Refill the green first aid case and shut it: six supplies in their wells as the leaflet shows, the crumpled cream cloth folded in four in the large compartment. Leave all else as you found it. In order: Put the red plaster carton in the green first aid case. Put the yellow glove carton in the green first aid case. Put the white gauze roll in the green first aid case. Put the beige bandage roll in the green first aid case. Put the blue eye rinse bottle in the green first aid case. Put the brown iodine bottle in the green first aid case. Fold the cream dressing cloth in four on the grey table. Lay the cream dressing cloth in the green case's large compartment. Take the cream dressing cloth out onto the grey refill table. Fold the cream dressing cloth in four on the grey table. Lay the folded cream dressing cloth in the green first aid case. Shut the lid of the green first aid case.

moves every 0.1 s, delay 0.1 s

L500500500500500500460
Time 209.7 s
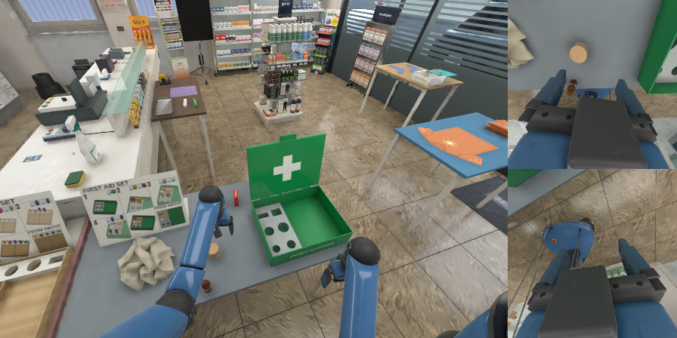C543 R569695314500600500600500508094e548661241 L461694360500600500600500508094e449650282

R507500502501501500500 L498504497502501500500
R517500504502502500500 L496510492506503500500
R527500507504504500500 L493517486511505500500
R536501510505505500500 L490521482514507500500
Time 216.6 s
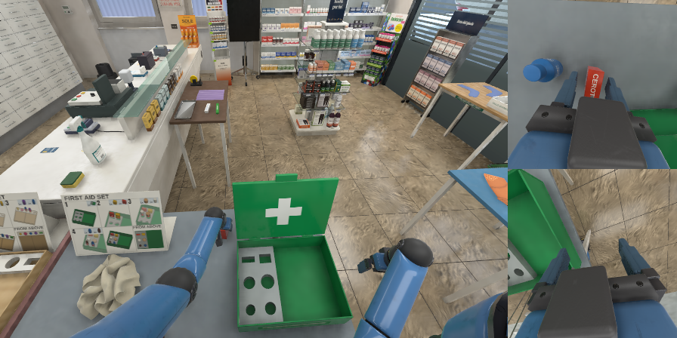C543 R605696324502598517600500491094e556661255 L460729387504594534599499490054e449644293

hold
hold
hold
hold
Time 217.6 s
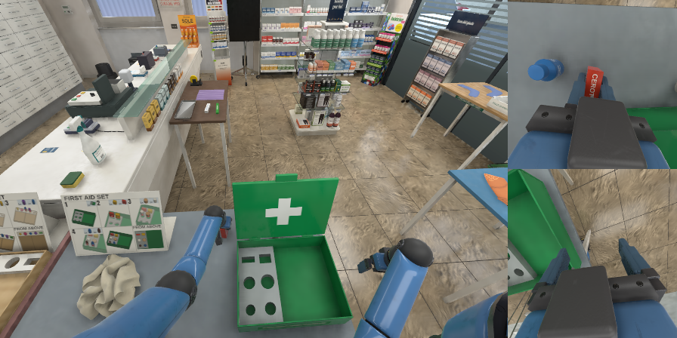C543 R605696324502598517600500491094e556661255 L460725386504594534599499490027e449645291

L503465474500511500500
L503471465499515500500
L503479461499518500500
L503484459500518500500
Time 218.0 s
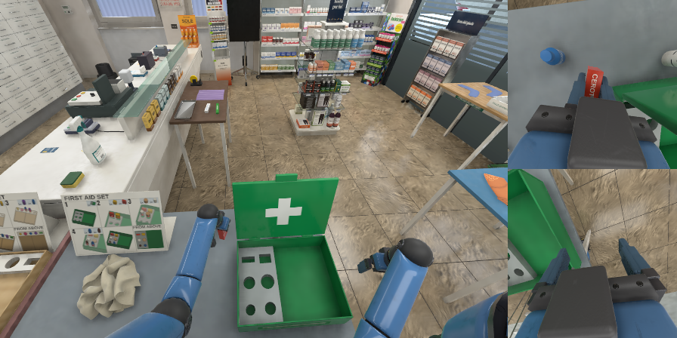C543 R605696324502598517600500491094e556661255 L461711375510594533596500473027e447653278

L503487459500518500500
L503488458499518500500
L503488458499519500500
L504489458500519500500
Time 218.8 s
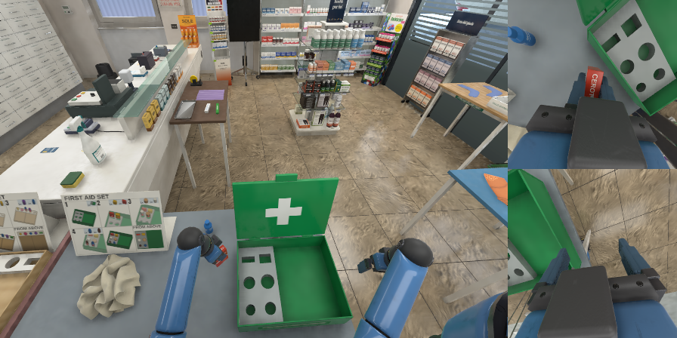C543 R605696324502598517600500491094e556661255 L464700339525594523568500426027e443661249

L503489458499518500500
L503488457499518499500
L502488457500518499500
L502488457500518500500
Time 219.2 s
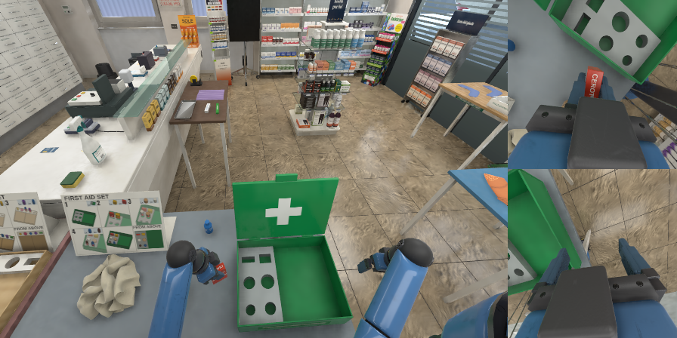C543 R605696324502598517600500491094e556661255 L466695320531594515545499411027e442662236

L503489457499518500500
L503489459499518500500
L502489462499517500500
L501492469499513500500
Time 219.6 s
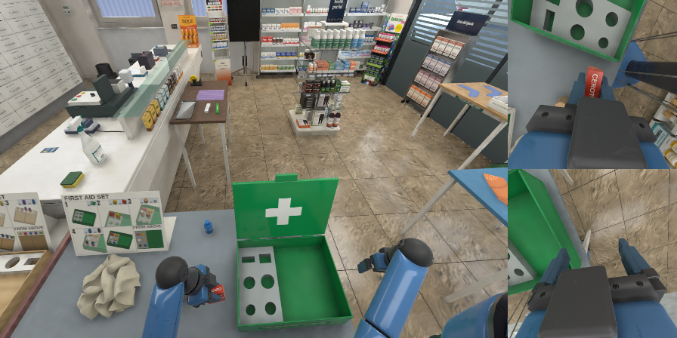C543 R605696324502598517600500491094e556661255 L467690302534594507520500402027e441660224

L501495478500509500500
L501497489500505500500
hold
hold
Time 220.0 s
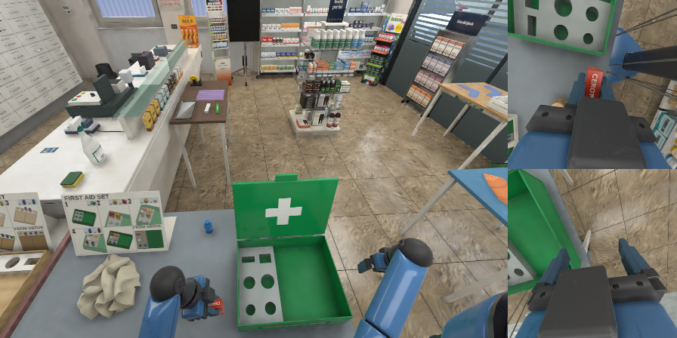C543 R605696324502598517600500491094e556661255 L467688294534594502508499400027e441659218

hold
hold
R500505500e500505500 L500505500e500505500
R500513500e500514500 L500513500e500514500
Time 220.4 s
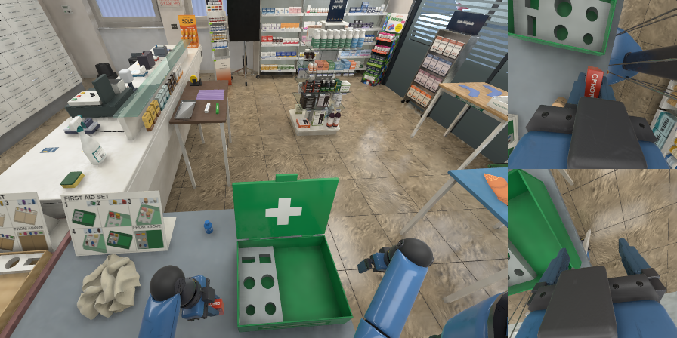C543 R605696324502598517600500491094e556661255 L467688294534594502508499400027e441659218

R500520500e500520500 L500520499e500520500
R500522500e500521500 L500522500e500521500
R500520500e500520500 L500520500e500521500
R500514500e500517500 L500514500e500517501
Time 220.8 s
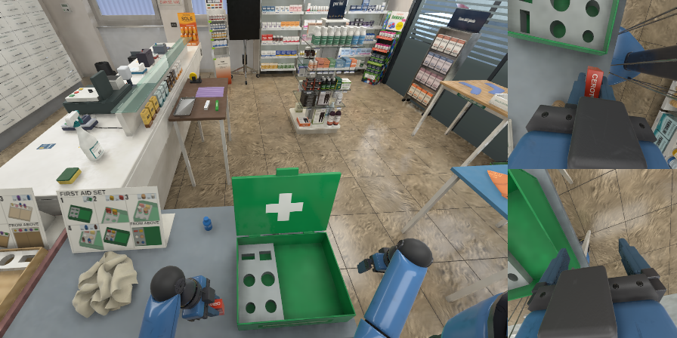C543 R605696324501598517600500491094e556660255 L467688294534594502508499400027e441658217

hold
hold
hold
hold
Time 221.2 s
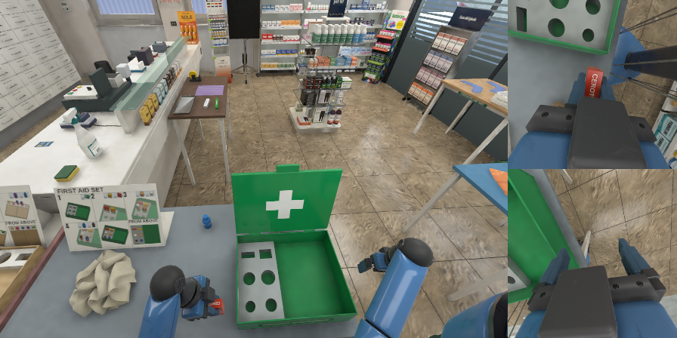C543 R605695324502598517600500491094e556661255 L467688294534594502509499400027e441659218

hold
R500489500502500500500 L505500513
R500478500504500500500 L511500527
R500477501505500499500 L517500538
R500482502505500499500 L520500545
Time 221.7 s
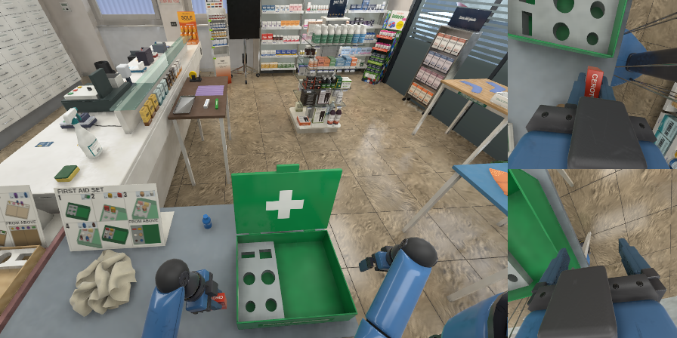C543 R605691324502598520600500491094e556661255 L470688300534594502508499400027e441661225

R500490502504500500500 L521499548
R500496501 L521499549
R500499500 L521499549
L521499548
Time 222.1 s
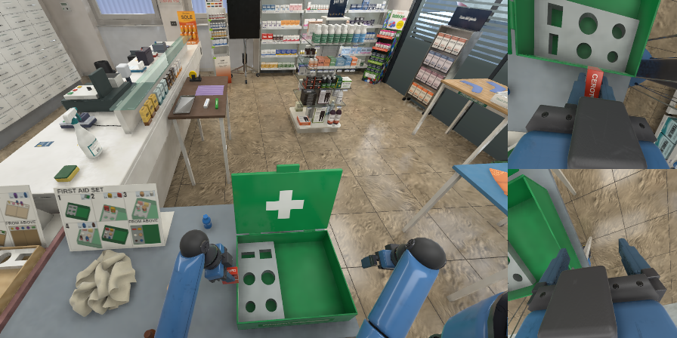C543 R605686325502597526600500491094e556661254 L479688320534594502508499400027e444661246

L520500547501501500500
L520501546
L517509539
L512520529
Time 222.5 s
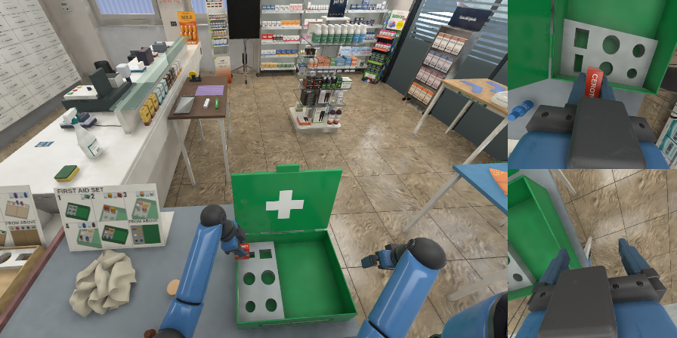C543 R605686325502597526600500491094e556661254 L488688341534594501507499400027e449657266

L506529515
L501533504
L499532499
L499526498
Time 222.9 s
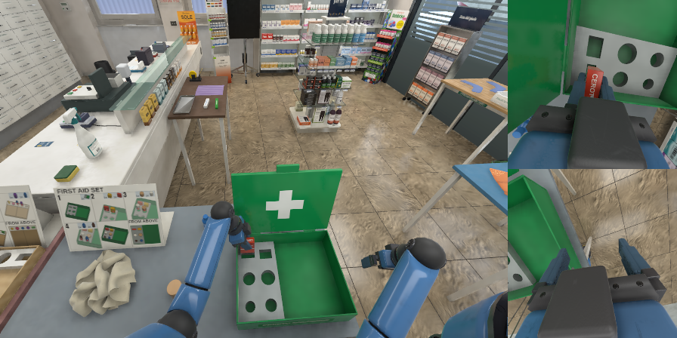C543 R605686325502597526600500491094e555661254 L491699350534594502507499400027e451655272

L499514499
hold
hold
L500500499
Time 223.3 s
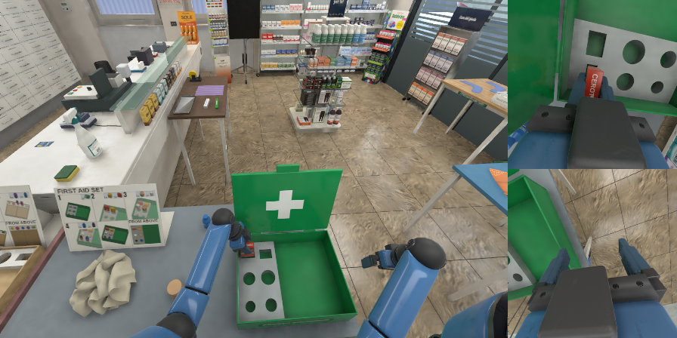C543 R605686325502597526600500491094e556661254 L491707349534594502507500400027e451655271

hold
hold
L500501500
L501503500
L501504500
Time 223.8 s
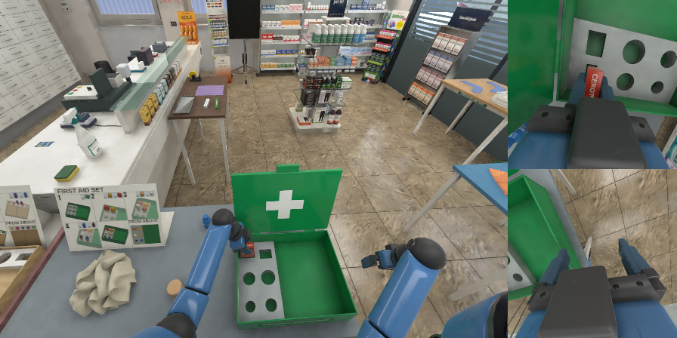C543 R605686325502597526600500491094e556661254 L491707349534594502507500400027e451656271

L501505500
L500505500
L500505500500501499500
L500505500
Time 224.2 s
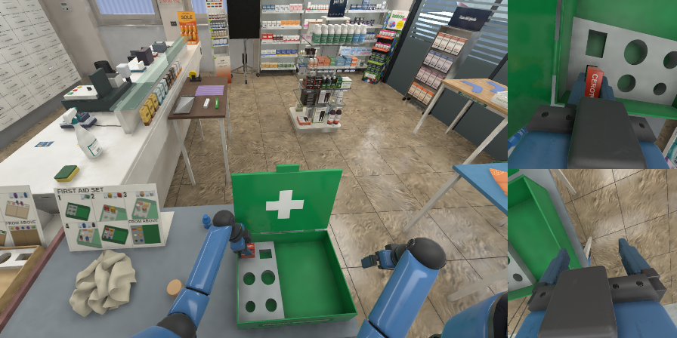C543 R605686325502597526600500491094e556661254 L491709349534594502507500400027e451656271

L500506500500500500500
L500509500
L500500501
L500500500
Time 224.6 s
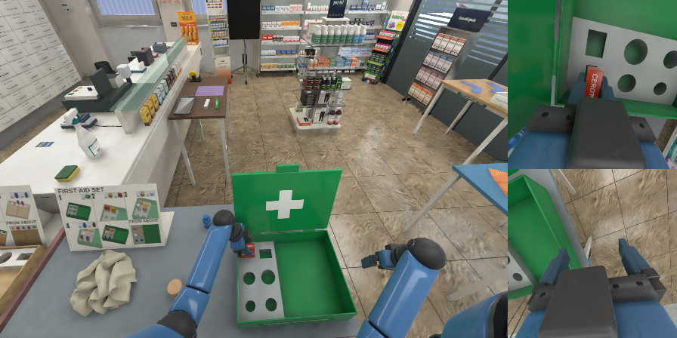C542 R605686325502597526600500491094e556661255 L491710350535594501507499400027e451655273

hold
hold
hold
hold
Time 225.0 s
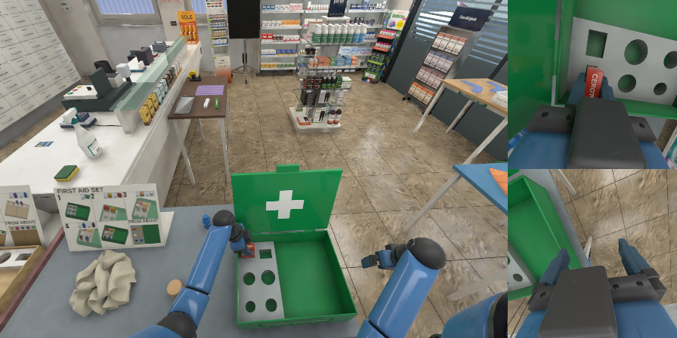C543 R605686325502597526600500491094e556661254 L491709349535594502507499400027e451655271

L500496500
L500492500
L500493500
hold
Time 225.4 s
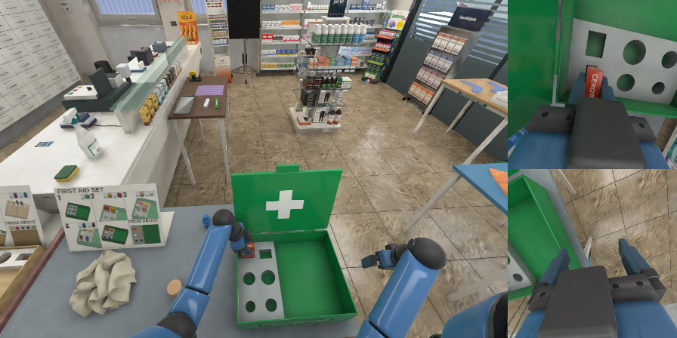C543 R605686325502597526600500491094e556661254 L491708349535594502507499400027e451655271

hold
hold
L500501500
L500503500
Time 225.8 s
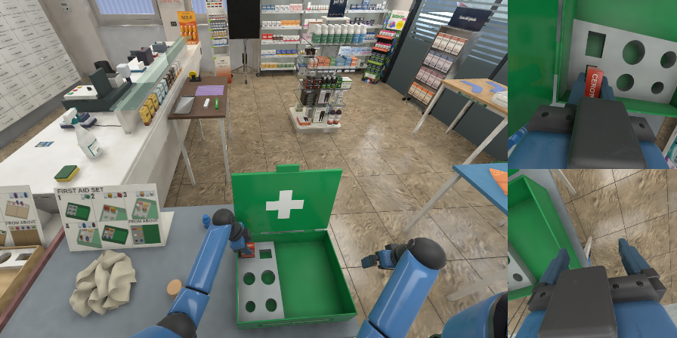C543 R605686325502597526600500491094e556661255 L491707349535594502507499400027e451655271

L500505500
L500506500
L500505500
L500505500
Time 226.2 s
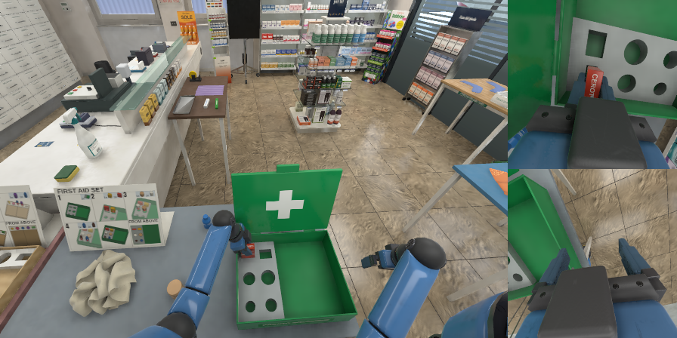C543 R605686325502597526600500491094e556661254 L491709349535594502507499400027e451655271

L500507500
L500500501
L500500500
hold
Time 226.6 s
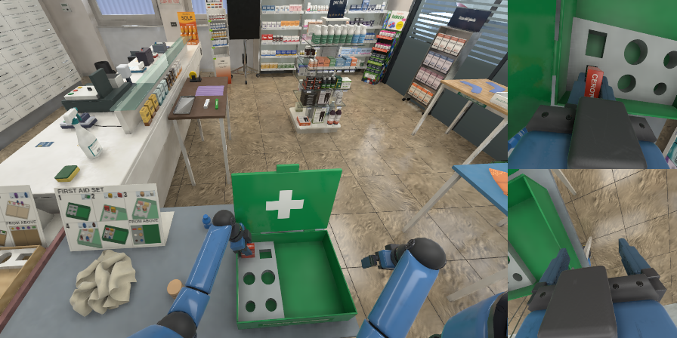C543 R605686325502597526600500491094e556661255 L491709350535594502507499400027e451655272

hold
hold
hold
hold
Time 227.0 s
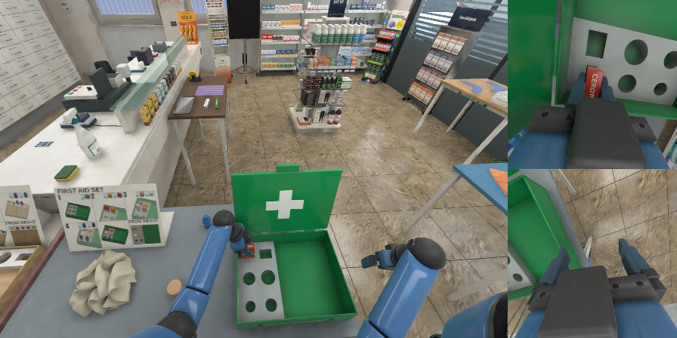C543 R605686325502597526600500491094e556661255 L492709350535594502507499400027e451655271

L500495500
L500491500
hold
hold
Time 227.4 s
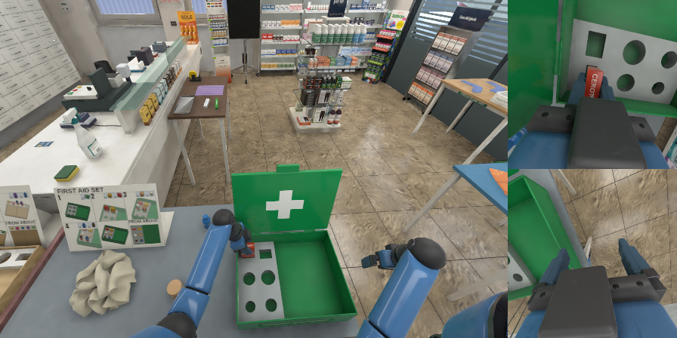C543 R605686325502597526600500491094e556661254 L491707349535594502507499400027e451655271

L500499500
L500499500
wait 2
L500501500
L500503500
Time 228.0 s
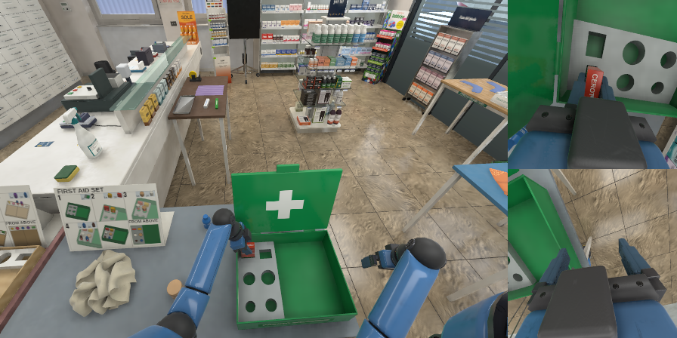C543 R605686325502597526600500491094e556661254 L492707349535594502507499400027e451655271

L500505500501500500500
L500505500
L500506499
L500506499
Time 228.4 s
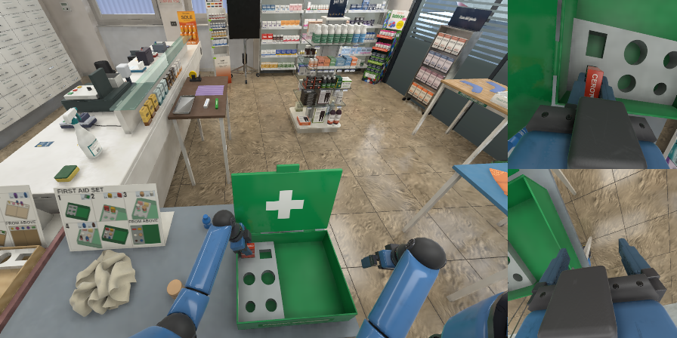C543 R605686325502597526600500491094e556661254 L492709349535594503507500400027e451656271

L500505500
L500505500
L500505500
L500505500
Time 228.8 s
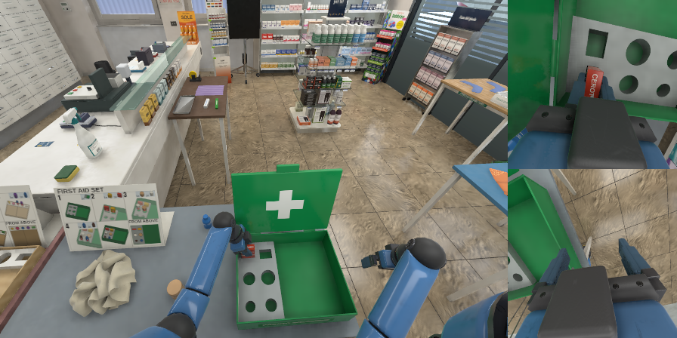C543 R605686325502597526600500491094e556661254 L492712349535594503507500400027e451656271

L500505500
L500505500
L500505500
L500505499
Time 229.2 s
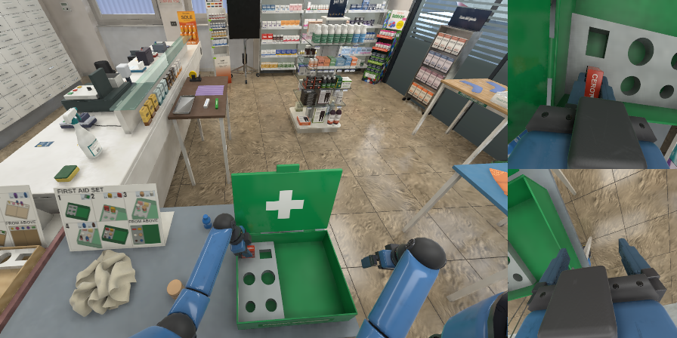C543 R605686325502597526600500491094e556661254 L492714350535594503507500400027e451655271

L500505499
hold
hold
L500500500500500501514
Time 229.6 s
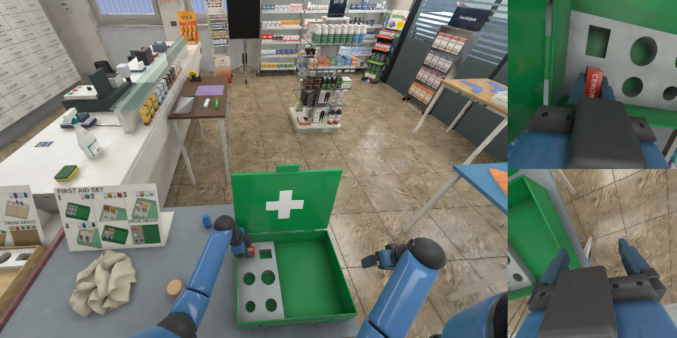C543 R605686325502597526600500491094e556661254 L492716349535594503507500400027e451656271

L500500500500500501507
L500499500
hold
hold
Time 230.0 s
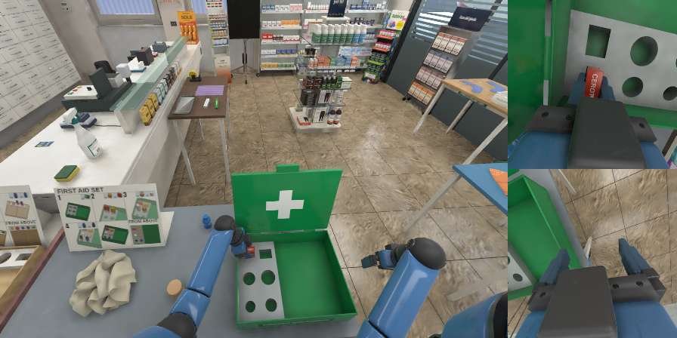C543 R605686325502597526600500491094e556661254 L492716349534594503507501400027e451655271

hold
hold
hold
R494502501500495500500 L500486500
R488504502500490500500 L498472499
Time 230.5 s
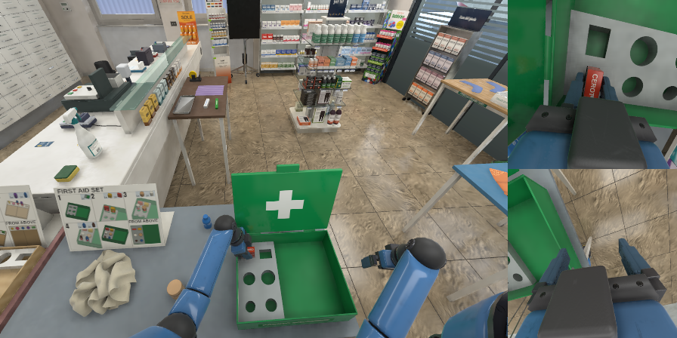C543 R605686325502597526600500492094e556661254 L492715349534594503507500400034e451655271

R483507502500486500500 L491463497499497500500
R480508503500483500500 L482462493499492500500
R478508503500482500500 L471470489499487500500
R478508503500482500500 L462482486499484500500
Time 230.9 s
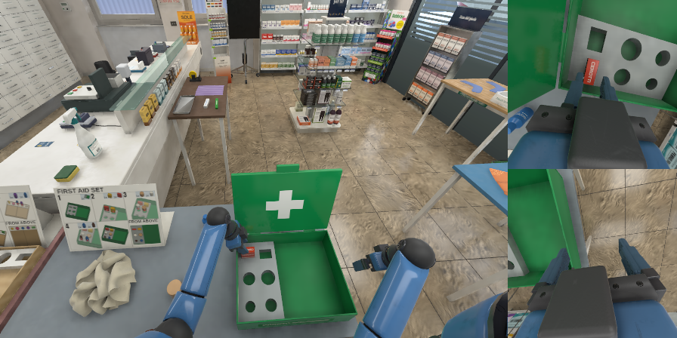C543 R597689326496597525599500515094e554661253 L486700347533594505515500401034e449656268

R478509502500482500500 L459489485499482501500
R478509503500482500500 L459493485499482501500
R479508503500482501500 L459495485499482501500
R481508503500483501500 L459497485498482501500
